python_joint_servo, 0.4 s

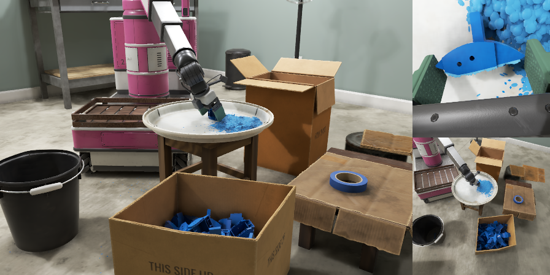R joints -23 63 163 163 30 -74 -118, 589 373 362, -32 39 -87, 77 63 0, 94. Camera 1946 409 733, -94 -4 -33, -4 100 -1
arm.servo_j([-0.404, 1.093, 0.163, 0.163, 0.523, -1.296, -2.052])
arm.gripper.move(0.094)

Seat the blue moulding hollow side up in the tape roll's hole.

arm.servo_j([-0.407, 1.087, 0.163, 0.163, 0.526, -1.286, -2.044])
